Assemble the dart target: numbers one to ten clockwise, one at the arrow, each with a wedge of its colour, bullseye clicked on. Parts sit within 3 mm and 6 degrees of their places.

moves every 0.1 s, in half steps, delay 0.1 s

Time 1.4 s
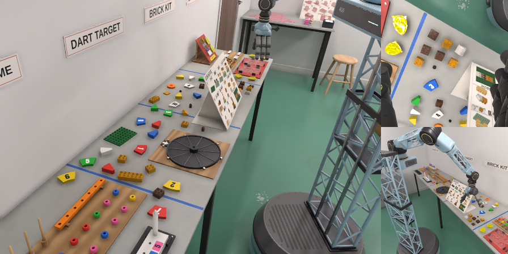C533 R614646703500600500506500400152t500408676i530590678m500590678r470590678e677491658

hold
R500494500t500503500i500497500m500497500r500497500
R500482500t500507500i500493500m500493500r500493500
R500466500t500510500i500490500m500490500r500490500
R502450499t500510499i500490499m500490499r500490499
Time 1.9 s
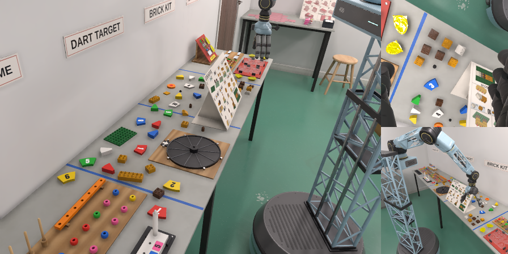C533 R613644703500600500506500400149t500413677i530585679m500585679r470585679e677490658

R500438497t500509499i500490499m500490499r500490499
R500428500t500508500i500490500m500490500r500490500
R500424500t500507500i500489500m500489500r500489500e518450484
R500422500t500507500i500489500m500489500r500489500e523452483
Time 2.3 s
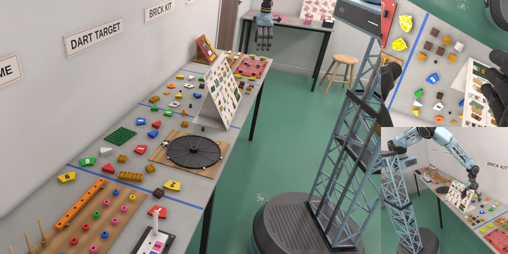C533 R614631703500600501506501400125t500423676i530572678m500572678r470572678e679481655

R500426500t500507500i500489500m500489500r500489500
R500432500t500507499i500489500m500489500r500489500
R497446500t500508499i500489500m500489500r500489500
R499462498t500509499i500488500m500488500r500488500e498470487
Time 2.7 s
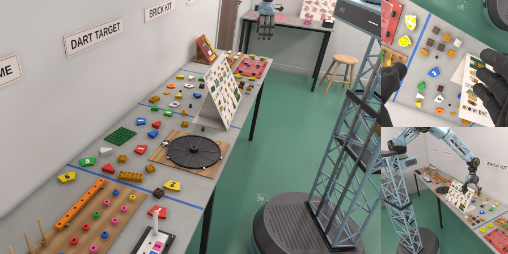C533 R613616703500600501506501400104t500431676i530558678m500558678r470558678e682471652

R502478499t500510500i500488500m500488500r500488500e494480492
Rt500510500i500488500m500488500r500488500
R500498500t500510500i500495500m500495500r500495500
Rt500510500i500495500m500495500r500495500
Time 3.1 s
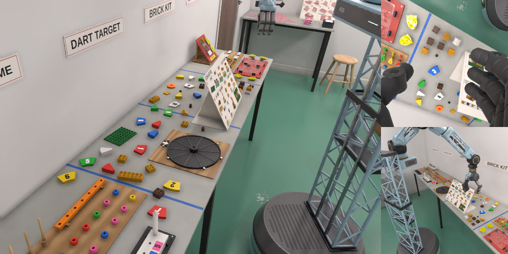C533 R614612703500600501506501400079t500442676i530544678m500544678r470544678e682467650

Rt500510500i500496500m500496500r500496500
Rt500511500
Rt500501500i500499500m500499500r500499500
Rt500507499i500495499m500495499r500495499
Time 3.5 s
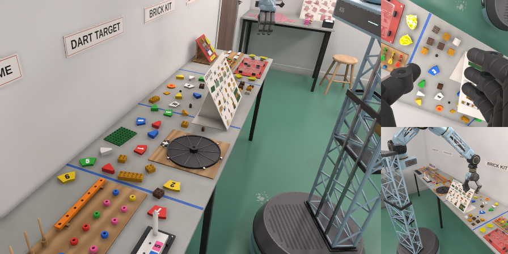C533 R614612703500600500506500400064t500453676i530541678m500541678r470541678e682467650

Rt500502500i500499500m500499500r500499500
Rt500505500 B506500492
Rt500504500i500499500m500499500r500499500 B517500479
R500500500t500500501i500501500m500501500r500501500 B527499466
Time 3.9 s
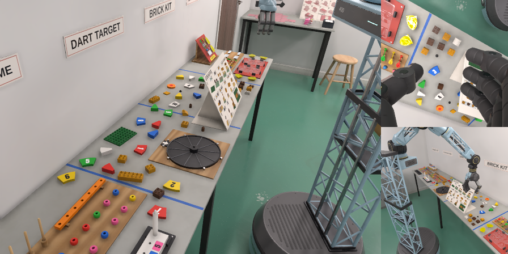C533 R615612704500600500505500400059t500456676i530539678m500539678r470539678e682467650

Rt500501500 B527499466
R500500500t500501500 B517500478
hold
R504498499
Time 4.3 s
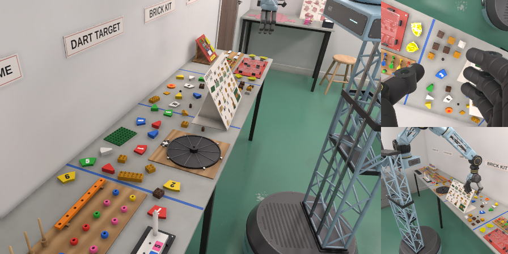C533 R618613709500600500497500400059t500457676i530539678m500539678r470539678e682467650

hold
hold
hold
hold
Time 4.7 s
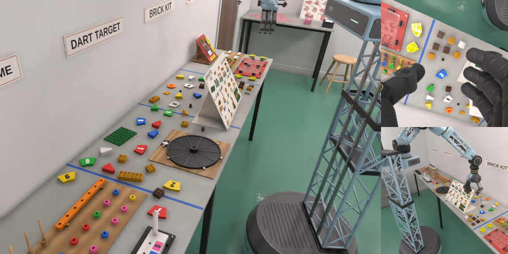C533 R618613709500600500498500400058t500458676i530539678m500539678r470539678e682467650

hold
R499502498
R497510500e500510500
R500518500e500520500
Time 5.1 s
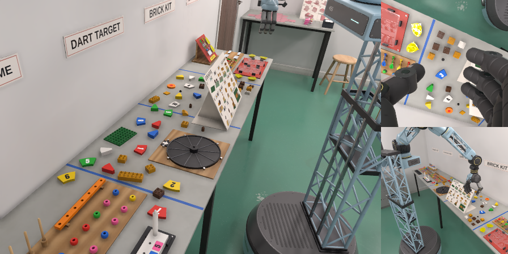C533 R618613709500600500497500400058t500458676i530539678m500539678r470539678e682467650

R502526499e500528500
R500532500e500534500
R499542498e500542500
R500550500e498548501
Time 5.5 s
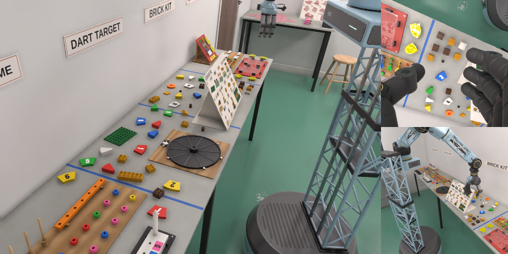C533 R618619709500600500497500400058t500458676i530539678m500539678r470539678e682472650

R500554500e497550502
R500552500e498548501
R499548498e498548501
R500544500e500546500
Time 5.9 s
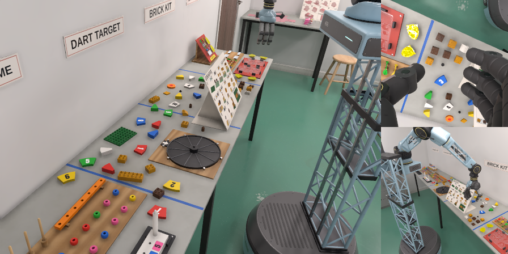C533 R618630709500600500497500400058t500458676i530539678m500539678r470539678e682482650

R500544500e500546500
R500546500e500546500
R499546498e500546500
R500544497e502544499
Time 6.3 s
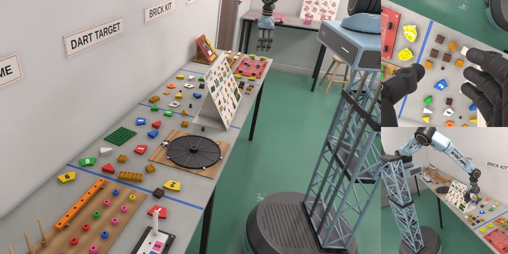C533 R618639709500600500497500400058t500458676i530539678m500539678r470539678e682492650

R502544499e502544499
R500546500e500546500
R500544500e500546500
R500546500e500546500
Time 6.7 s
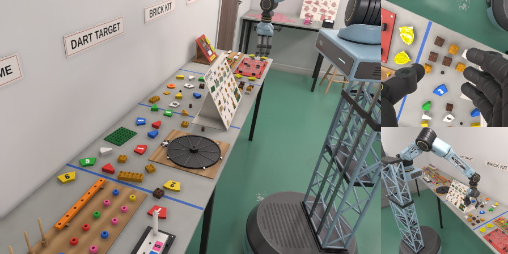C533 R618648709500600500497500400058t500458676i530539678m500539678r470539678e682501650

R500544500e500544500
R499542498e500544500
R500542500e500544500
R502542499e500544500
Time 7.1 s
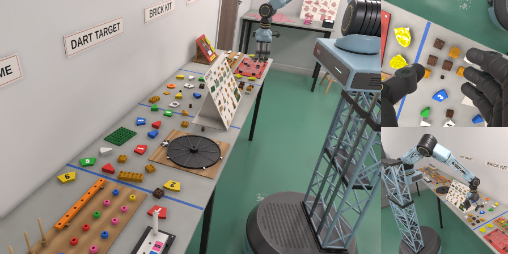C533 R618657709500600500498500400058t500458676i530539678m500539678r470539678e682510650

R500544500e500544500
R499544498e500544500
R499546498e500544500
R500542500e500542500
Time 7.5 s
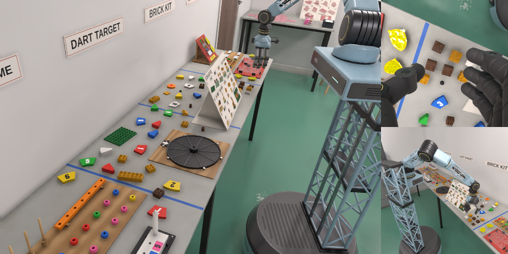C533 R618666709500600500498500400058t500458676i530539678m500539678r470539678e682519650

R500540500e500542500
R500540500e500540500
R502538499e500538500
R500538500e500538500
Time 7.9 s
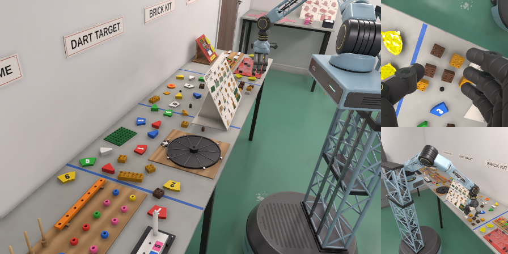C533 R618675709500600500497500400058t500458676i530539678m500539678r470539678e682528650

R500538500e500540500
R500540500e500542500
R500538500e500540497
R499534498e502538496
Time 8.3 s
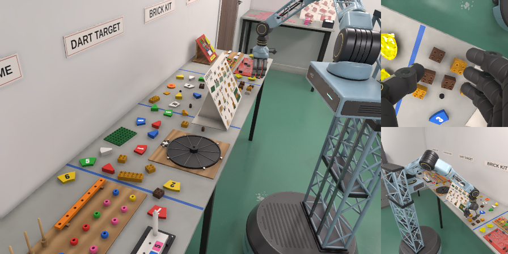C533 R618683709500600500497500400058t500458676i530539678m500539678r470539678e682536650

R499526498e502530496
R500516500e503518498
hold
hold
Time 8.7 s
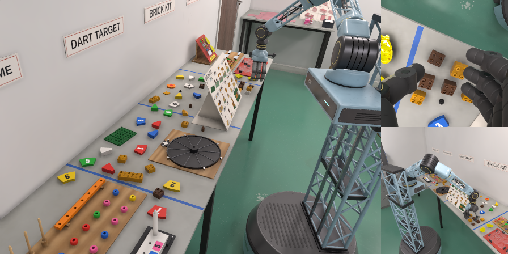C533 R618687709500600501498501400058t500458676i530539678m500539678r470539678e682542650

hold
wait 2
R495500484500496500500t500501500i500499500m500499500r500499500
R490500463500492500500
R480500433500484500500
